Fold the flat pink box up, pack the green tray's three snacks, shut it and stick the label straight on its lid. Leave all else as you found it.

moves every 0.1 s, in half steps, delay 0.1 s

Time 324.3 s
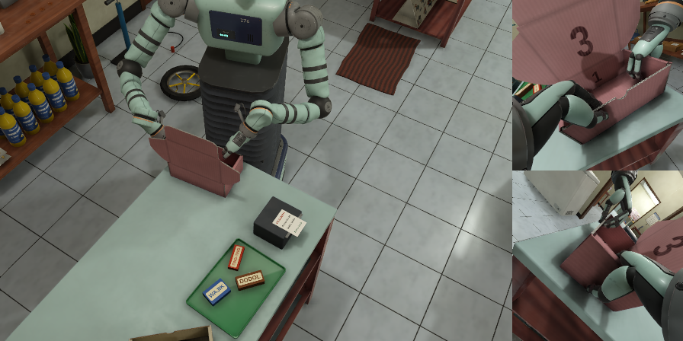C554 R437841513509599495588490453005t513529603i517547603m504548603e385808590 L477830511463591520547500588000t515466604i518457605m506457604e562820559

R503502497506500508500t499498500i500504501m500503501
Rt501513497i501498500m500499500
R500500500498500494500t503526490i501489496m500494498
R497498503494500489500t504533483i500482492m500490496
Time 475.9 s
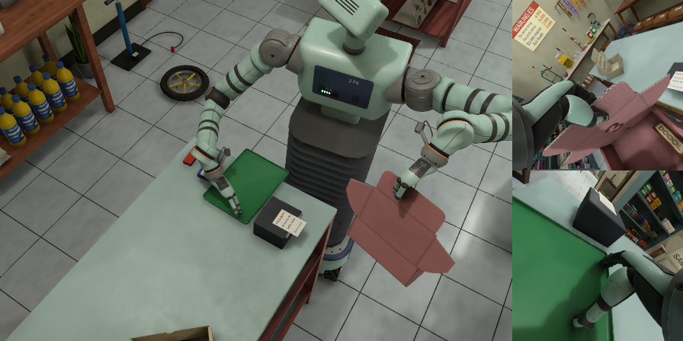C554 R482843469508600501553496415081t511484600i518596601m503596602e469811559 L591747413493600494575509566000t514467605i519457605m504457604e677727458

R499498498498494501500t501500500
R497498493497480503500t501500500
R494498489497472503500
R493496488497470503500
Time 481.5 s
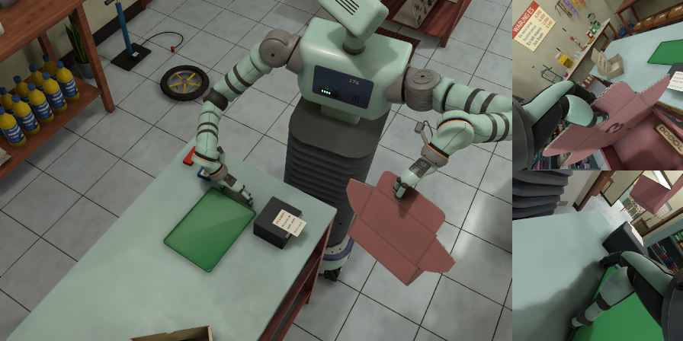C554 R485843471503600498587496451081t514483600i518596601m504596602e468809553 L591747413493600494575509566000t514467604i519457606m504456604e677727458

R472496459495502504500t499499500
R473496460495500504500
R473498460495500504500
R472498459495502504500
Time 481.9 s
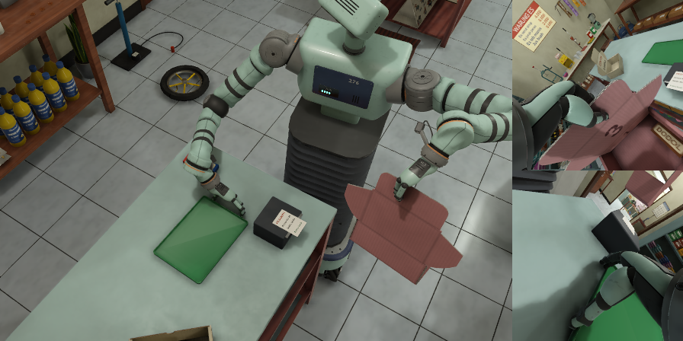C554 R479843462501600495587497450081t513482600i518596601m504596602e468808544 L591747413493600494575509566000t514467604i517456606m504457603e677727458

R472496459494502505500t499501499
R473496460
R473496460495502504500
R473498460495502504500
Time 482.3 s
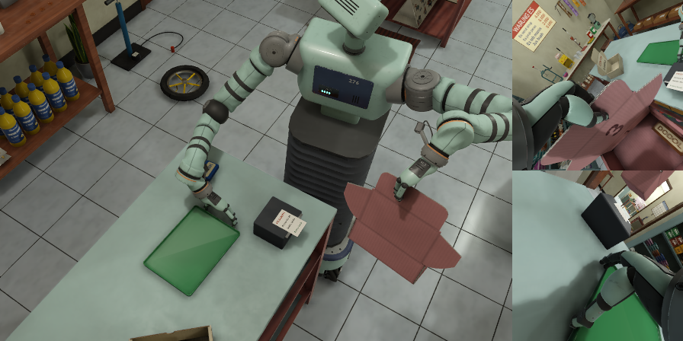C554 R473843452498600491586497450081t513483599i518596601m504596602e469805535 L591747413493600494575509566000t514467604i517456606m504457603e677727458

R480496472495500504500 Lt501481492i499512495m500504498
hold
hold
hold
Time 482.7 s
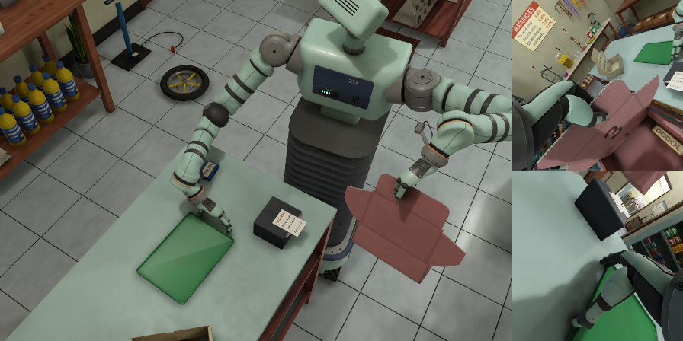C554 R470843448497599490586498450081t513483599i518596601m503596602e469803532 L591747413493600494575509566000t514466604i515456606m504457603e677727458

R501498502
R501498502
R502478509500512500500
R504454520500526500500
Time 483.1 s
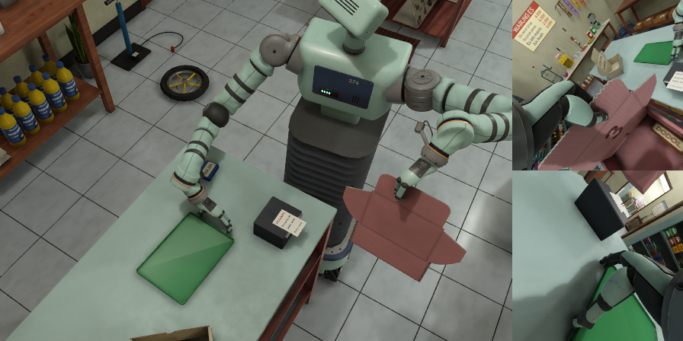C554 R470840449496599490583498444081t512483599i518596601m503596602e468804533 L591747413493600494575509566000t513466604i515456606m504457603e677727458

R495458519500532497500e491508533
R478480508499534496500 Lt501482491i502512495
R468496498500536497500
R466498496500538497500
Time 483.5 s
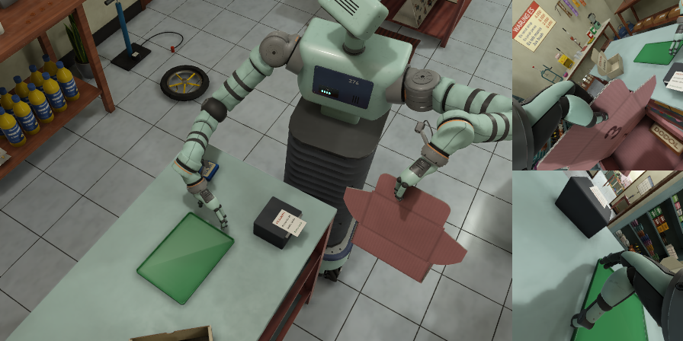C554 R466837450495600491567496426081t512483599i518596601m503596602e467805539 L591746413493600494575509566000t513467604i517456606m504457603e677727458

R466498496500536497500
R466496496499536498500
R468496498499536498500
R468498498500536497500
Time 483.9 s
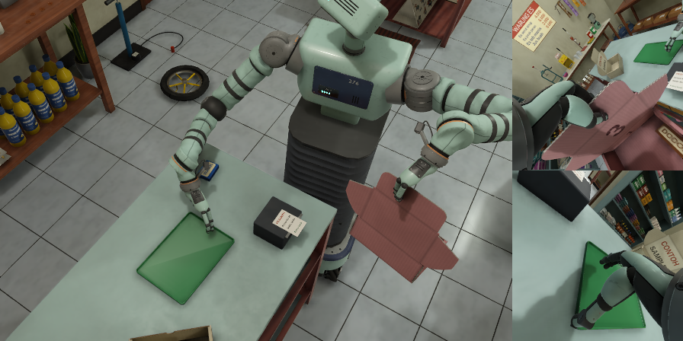C554 R459836449495600492544495410081t512483599i518596601m503596602e467806542 L591747413493600494575509566000t513467604i517456606m504456604e677727458

R468498495500536497500
R468496495499536498500
R468496498499536498500
R468496498500536500500
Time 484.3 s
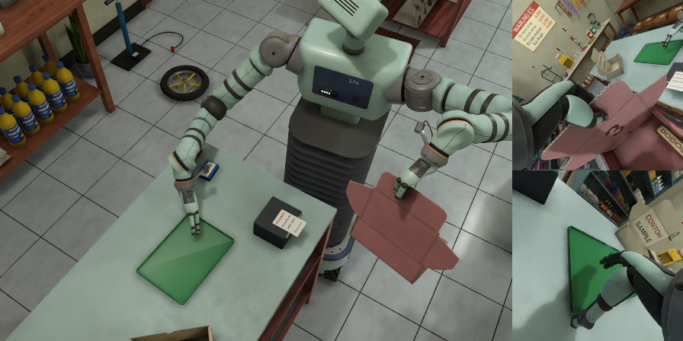C554 R451837448496600494517495402081t512483599i518596601m503596602e467806542 L591747413493600494575509566000t513467604i517456606m504456604e677727458

R468498498502536499500
R468496495500536497500e510504487
R468496495499536498500
R466496496500538500500
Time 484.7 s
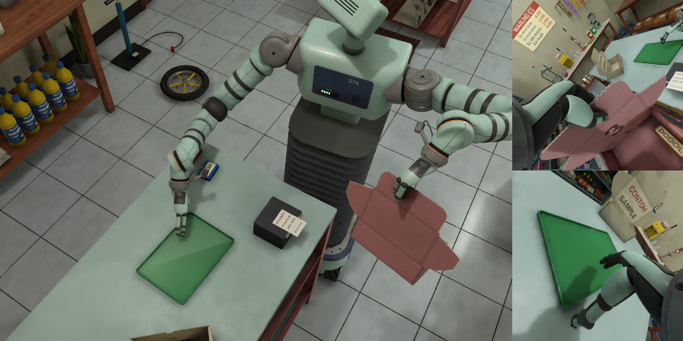C554 R444837447496600495489495401081t512483599i518596601m503596602e468806540 L591747413493600494575509566000t513467604i517456606m504456604e677727458

R468498498500536500500
R468498498499536498500 Lt500482492
R466496496500536497500
R466496496500536497500
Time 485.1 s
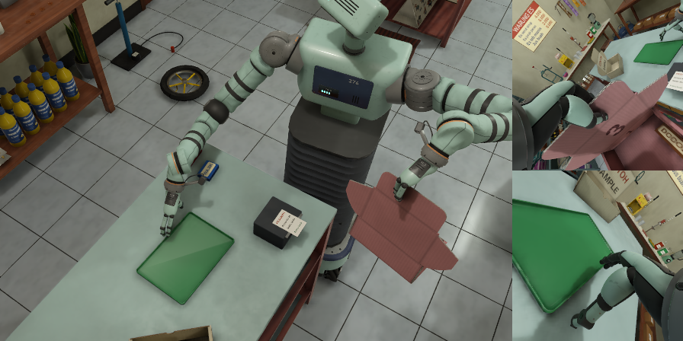C554 R436837446497600497461496408081t512483599i518596601m503596602e469806537 L591747413493600494575509566000t513467604i517456606m504456604e677727458

R469496497499536498500
R469496497500536500500
R476506499500526500500
R493518501500510500500
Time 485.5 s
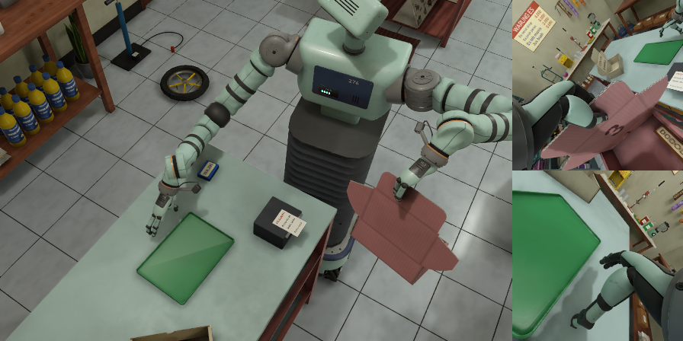C554 R429838445498600497440497420081t512483599i518596601m503596602e470806533 L591747413493600494575509566000t513467604i517456606m504456604e677727458

R500524503
R500526503
R501518502
hold
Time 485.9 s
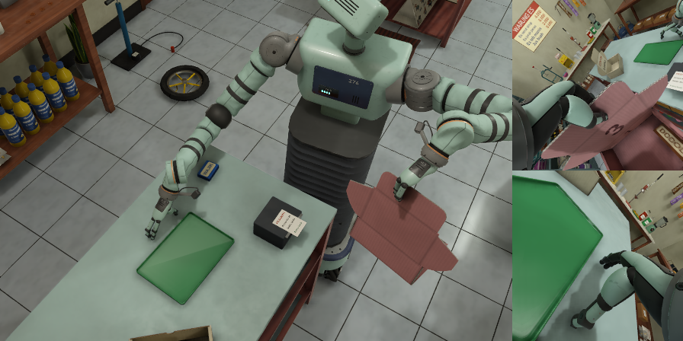C554 R429843444498600497439497421081t512483599i518596601m503596602e471806533 L591747413493600494575509566000t513467604i517456606m504456604e677727458

hold
hold
hold
hold
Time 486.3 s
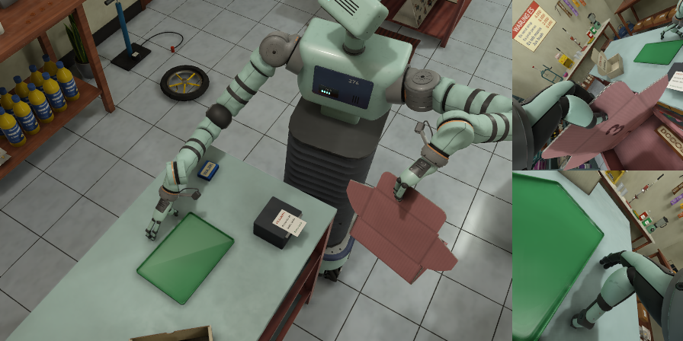C554 R429843444498600497439497421081t512483599i518596601m503596602e471806533 L591747413493600494575509566000t513467604i517456606m504456604e677727458

R501496504
hold
hold
R509496480
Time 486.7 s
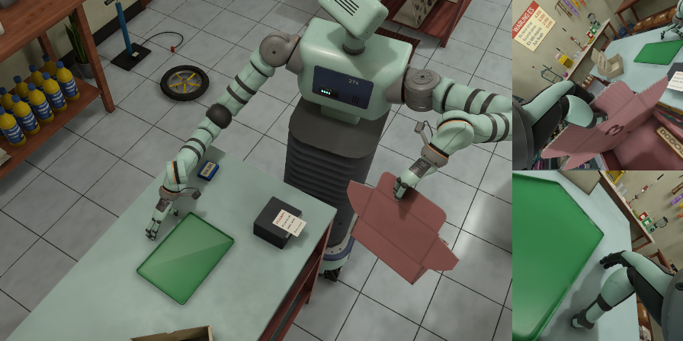C554 R429843445498600497439497421081t512483599i518596601m503596602e471807533 L591747413493600494575509566000t513467604i517456606m504456604e677727458

R520498461
R533496461500498500500
R542496469
R545496473t501499501
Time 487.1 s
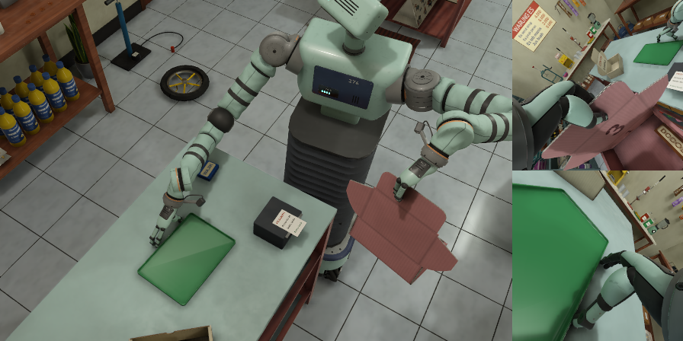C554 R436843436498600498440497420081t512483599i518596601m503596602e475806526 L591747413493600494575509566000t513467604i517456606m504456604e677727458

R547496475
R547496475
R547496475 Lt501482493
R545496473
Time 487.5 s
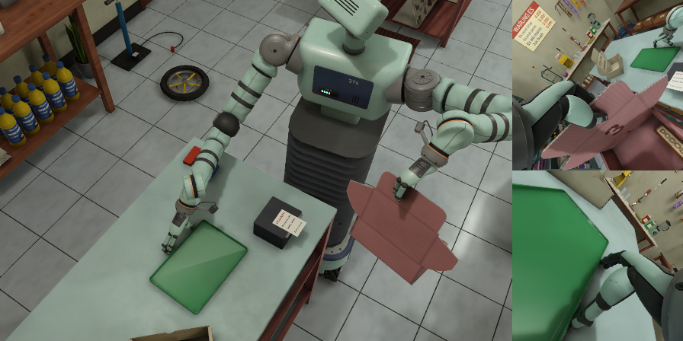C554 R446843430498600498440497420081t513482600i518596601m503596602e479807522 L591747413493600494575509566000t513467604i517456606m504456604e677727458

R545496473
R547496475
R547498475
R547498475i501499500
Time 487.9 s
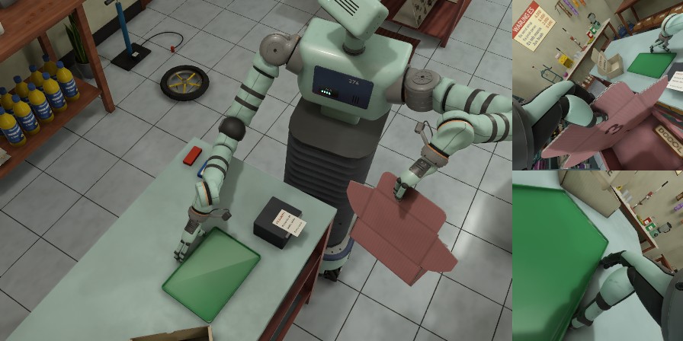C554 R456843424498600498440497420081t513482600i517596601m503596602e485807517 L591747413493600494575509566000t513467604i517456606m504456604e677727458

R544496475
R545496476500502500500
R547496475
R545496473
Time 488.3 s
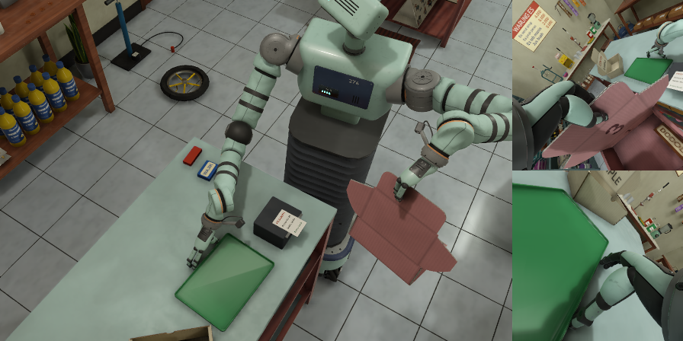C554 R466843418498600498439497421081t513482600i518595601m503596602e490806512 L591747413493600494575509566000t513467604i517456606m504456604e677727458

R541490477i501501500e511484478
R519456498e494488492
R495422519500496500500t500505502i500499501m500496502
R494418541500486500500t500511504i499493504m500491503
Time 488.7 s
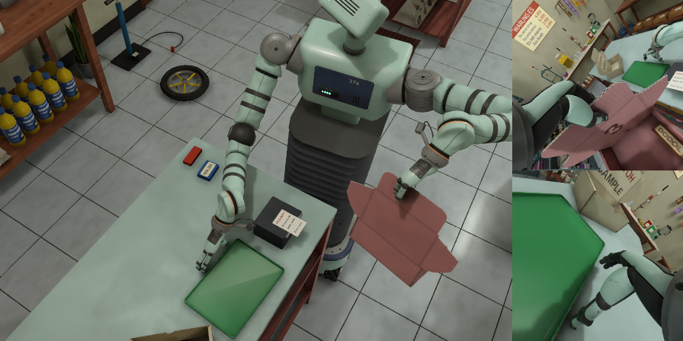C554 R471834416497600498440497420081t513483600i519596601m503596602e491804510 L592747413493600494575509566000t513467604i517456606m504456604e677727458

R501432556500478500500t500514504i499488505m500487503
R510452564502470499500i500486504m500488502
R517470569502466499500i500489502m500490501
R520476569502464499500m500495500
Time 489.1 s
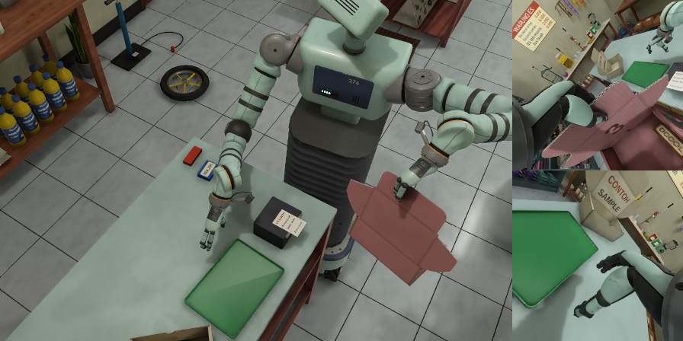C554 R473824429498600497458496409072t513497604i518581606m503582605e488810520 L591747413493600494575509566000t513467604i517456606m504456604e677727458

R520478569503464500500i500496500m500495500
R520478569503464500500t500501500i500497500
R520478569502464499500t500505500 Lt502482492
R519478567503464497500
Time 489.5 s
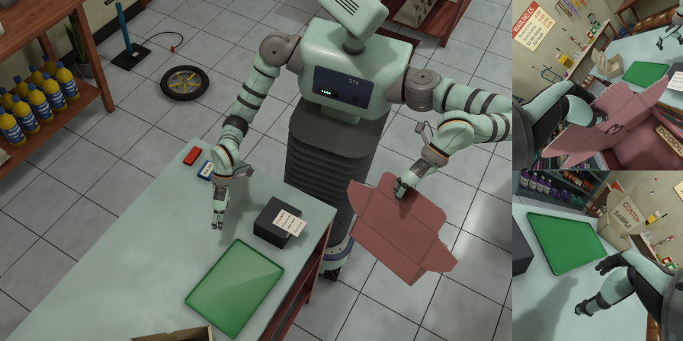C554 R478819444498600497484497401066t513499604i518577606m503577605e485815530 L591747413493600494575509566000t513467604i517456606m504456604e677727458

R519478567504464499500t500509501i500496500m500497500
R520478569502464499500t500501500i500501500m500499500
R521478568502464499500i500500499
R520478569502464499500i500501500m500501500
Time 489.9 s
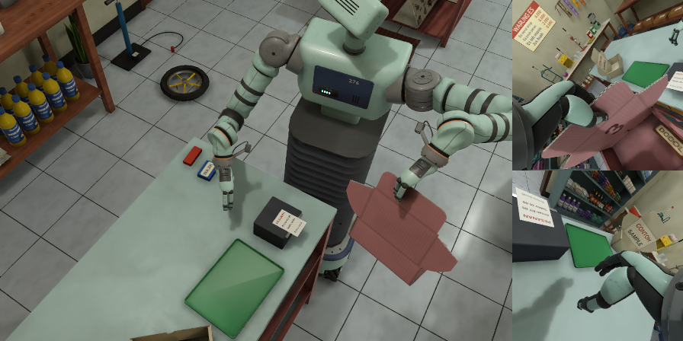C554 R483815458499600498511498401060t513503605i518576606m503575605e480816540 L591747413493600494575509566000t513467604i517456606m504456604e677727458

R520476569503464497500
R520476569504464499500
R519478567503464500500e470486540
R521478568502464499500e473486540
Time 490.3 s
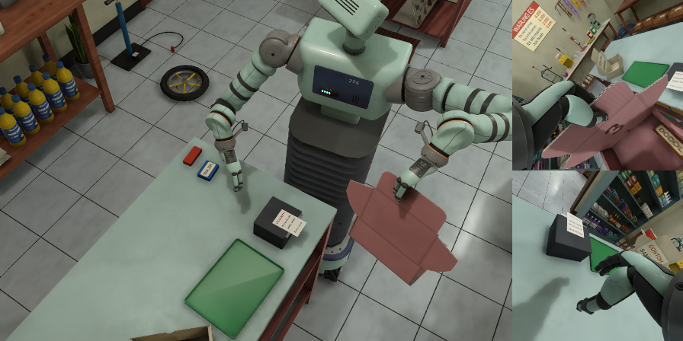C554 R487810473499600499537499407061t513502605i518576606m503576605e473813549 L591747413493600494575509566000t513467604i517456606m504456604e677727458

R520478563503468497500e472482538
R511486540503480497500e481486521
R504494515502492499500
hold
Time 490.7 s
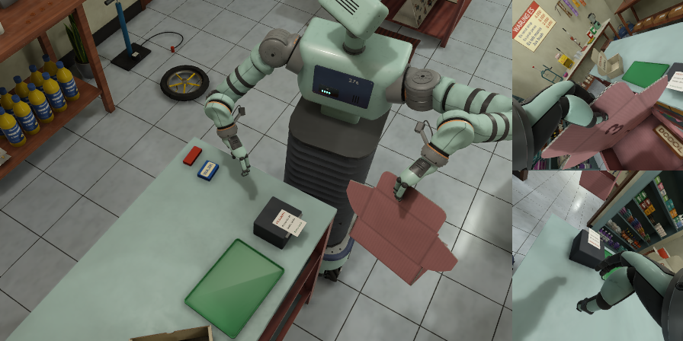C554 R490807481500600500552500414061t513502605i518576606m503576605e469811554 L591747413493600494575509566000t513467604i517456606m504456604e677727458

hold
B500499500
B501493497
B502481493
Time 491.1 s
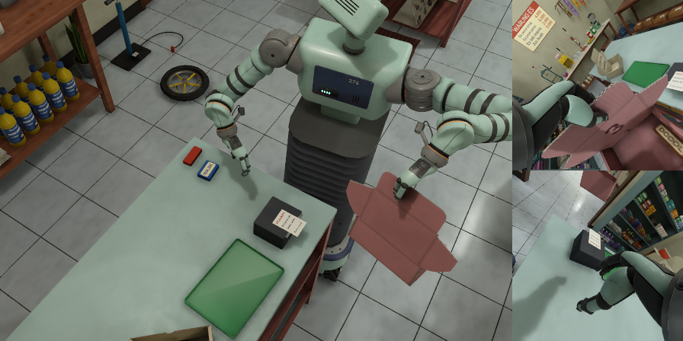C554 R490807482499600500551500414061t513502605i518576606m503576605e468811555 L591747413492600494575509565000t513467604i517456606m504456604e676727458

B503468489
B503456485
B504447481
B505442479
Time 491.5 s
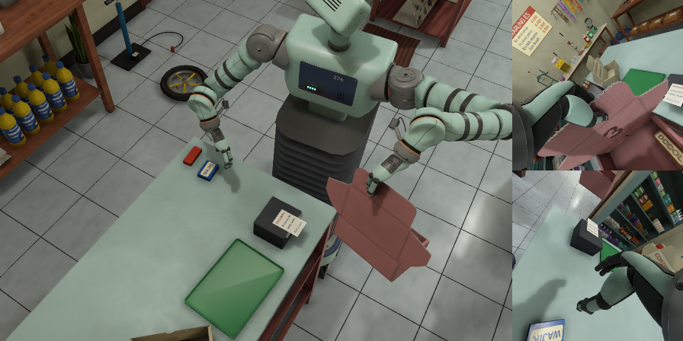C554 R469807492500600500547500412061t513502605i518576606m503576605e451811567 L566747419493600495578509562000t513467604i517456606m504456604e654727460

B505441478
R506496501 B504442479
B504446481
B504454484
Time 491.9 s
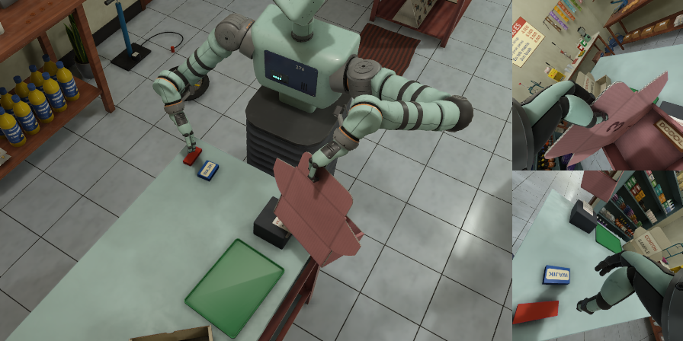C554 R438807510500600500541500409061t513502605i518576606m503576605e429811584 L530746431492600495582509556000t513467604i517456606m504456604e625727465

B503465487
B502477491
B501490496
hold
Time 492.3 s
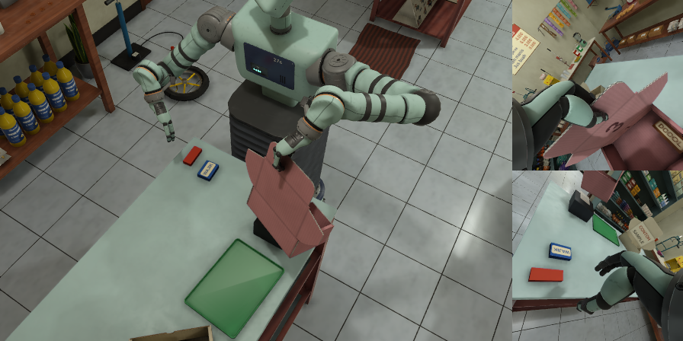C554 R429808516500600500539500408061t513502605i518576606m503576605e419811591 L519746435492600495583509554000t513467604i518456606m504456604e612727467

hold
hold
hold
hold
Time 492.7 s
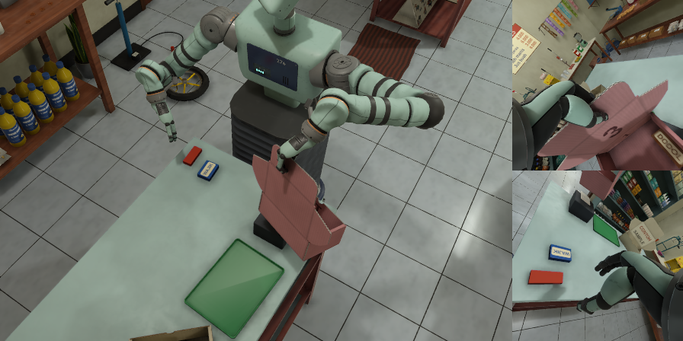C554 R430807516500600500539500408061t513502605i518576606m503576605e419811591 L521747434492600495583509555000t513467604i517456606m504456604e612727467

hold
hold
hold
L469500510502494499500
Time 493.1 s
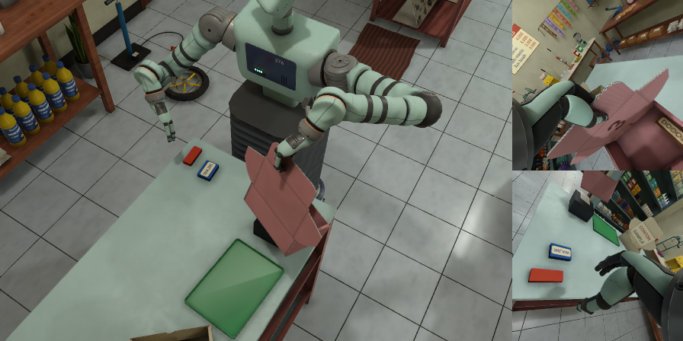C554 R430807516500600500539500408061t513502605i518576606m503576605e419811591 L520747434492600495583509555000t513467604i518456606m504456604e612727467

L433504519505490496500
L417504521505488496500
L415504522506486498500
L418502523506486498500
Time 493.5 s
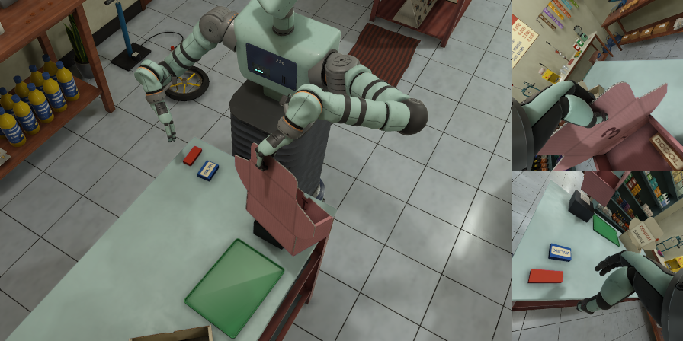C554 R430807516500600500539500408061t513502605i518576606m503576605e419811591 L504748438495600499578505562000t513467604i518456606m504456604e596725458

L422502522506488498500
L425504522503488497500
L422506522503488497500
L421504520506488498500
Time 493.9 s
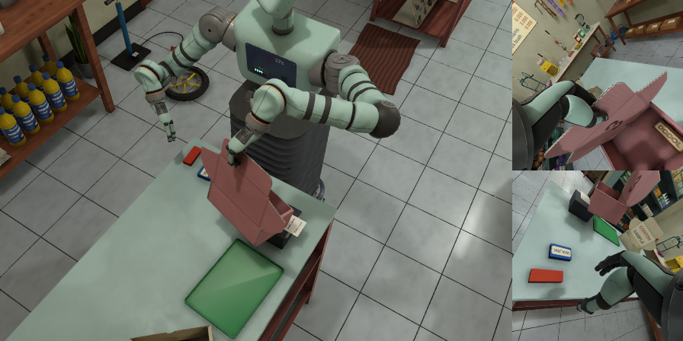C554 R430807516500600500539500408061t513502605i518576606m503576605e419811591 L486750442498600503572500570000t513467604i518456606m504456604e577723454

L421504520506486498500
L422504522504486499500
L422504522504488499500
L424504520506488498500
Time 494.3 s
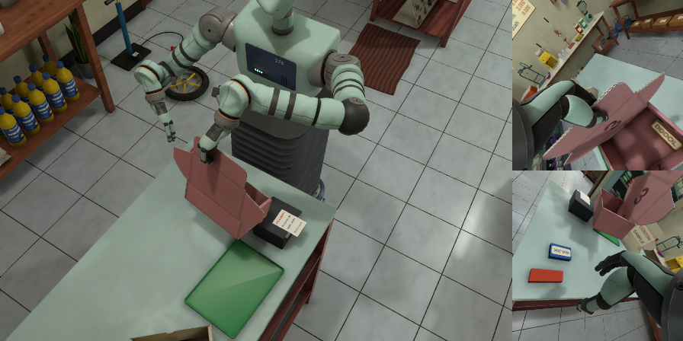C554 R430807516500600500539500408061t513502605i518576606m503576605e419811591 L468752447499600507564495577000t513467604i518456606m504456604e557720456

L425506519505488496500
L425512519504488499500
L431524517504488499500
L450544512503492500500
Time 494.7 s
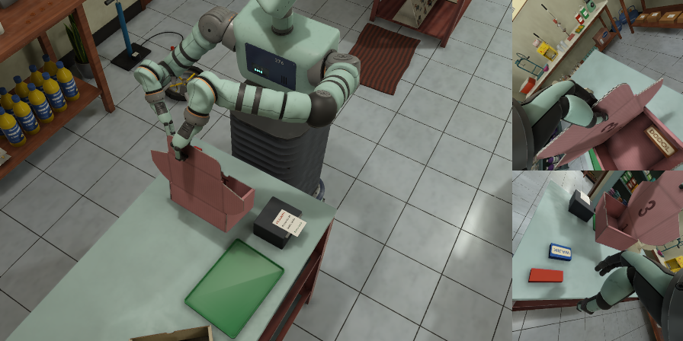C554 R430807516500600500539500408061t513502605i518576606m503576605e419811591 L451756451502599511556490582000t513467604i518456606m504456604e538721461

L472564507501496502500
L493574503501498502500
L503572500
L506542501500500500500
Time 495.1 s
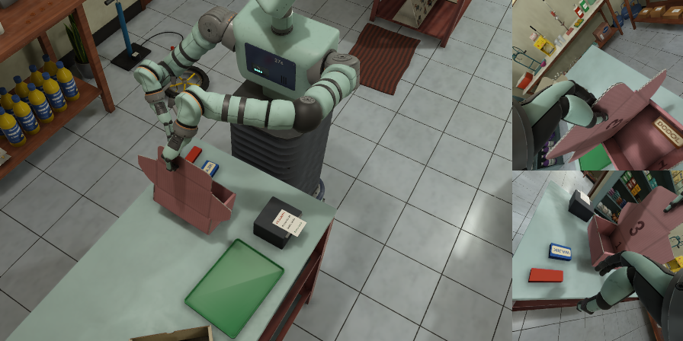C554 R430807516500600500539500408061t513502605i518576606m503576605e419811591 L447773451501599512554490583000t513467604i518456606m504456604e534728460

L504512502
hold
hold
hold
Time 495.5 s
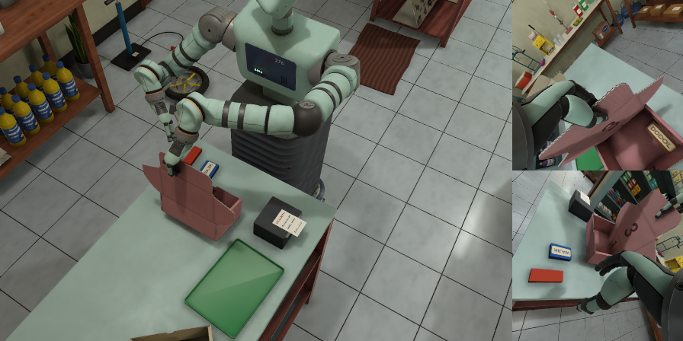C554 R430807516500600500539500408061t513502605i518576606m503576605e419811591 L446774452501599511555490583000t513467604i518456606m504456604e534729460

hold
L506494498
L506494498
hold
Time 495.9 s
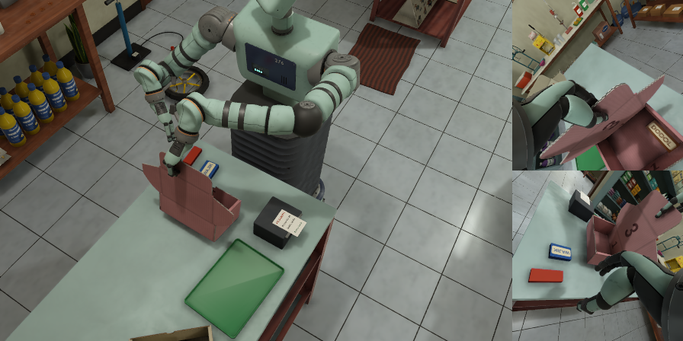C554 R430807516500600500539500408061t513502605i518576606m503576605e419811591 L447774451501599512554490583000t513467604i518456606m504456604e535729460

hold
R514508504495488504500t500503500i500499500m500498500 L508504517
R527518504492474509500i500500499m500499500 L512514531
R529522505490470510500t500507500i500497500m500498500 L513516536
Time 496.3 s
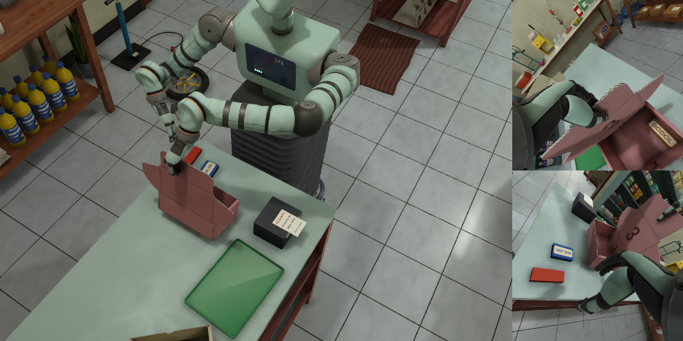C554 R432810516497600497548498412059t513504605i518575606m503575605e422813592 L448776455501599511554490583000t513467604i518456606m504456604e535729460

R529522505492470509500t499500500i500501500m500499500e537528498 L514514533
R529522505492470509500t500499500i500499500e536526497 L509514514
R529522505492468509500t500498500i500499500e534522501 L501514492
R528524506492470509500e532520502 L498512481
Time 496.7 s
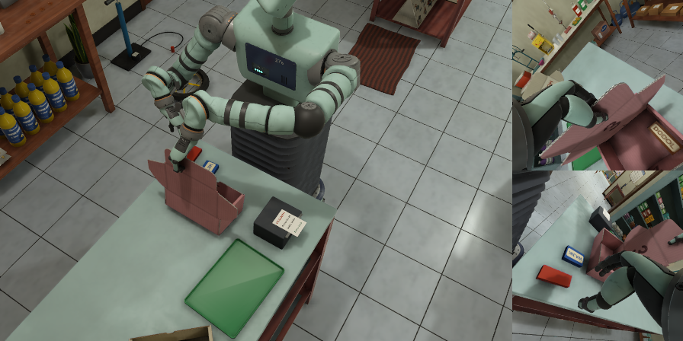C554 R438815517492599488567497426057t513505605i518574605m503574605e430819592 L449780458501599512554490583000t513467604i518456606m504456604e536731459

R528524506490470510500e534520504 L498510481
R528522506490470510500e532518502 L496512483
R528520506492470509500e531516500 L497510484
R531522506492470509500 L497510484
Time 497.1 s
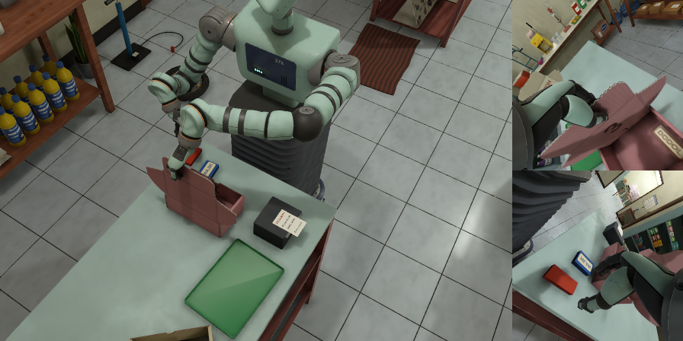C554 R443821518488597479583498444057t513505605i518574605m503574605e438823593 L447783453501599512554489583000t513467604i518456606m504456604e535734459

R528522506492472509500 L497510487t502486495i500508497m500503499
R515510503495484507500 L498504491t501495498i500503499m500501499
R506500501 L500500497t500501500i500499500m500499500
L502498499t500501500m500499500
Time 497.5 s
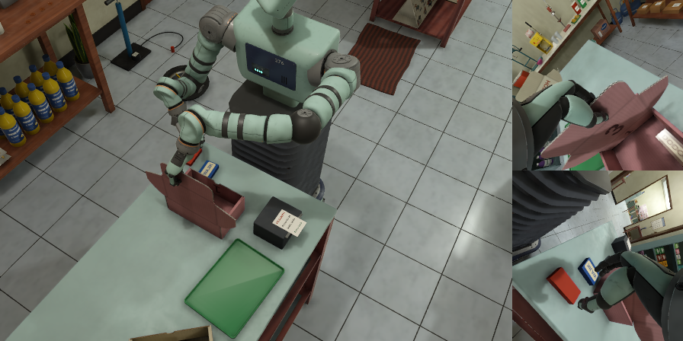C554 R447824518487596474589500455057t513505605i518574605m503574605e442825594 L446785451501599512555489583001t513469604i518455606m504455604e534735459

R501498502500500500500 Lt500502500i500498500m500498500
Lt500502500i500498500m500497500
Lt500505499i499493499m500494500
R503496500 Lt499510500i499487500m500488501
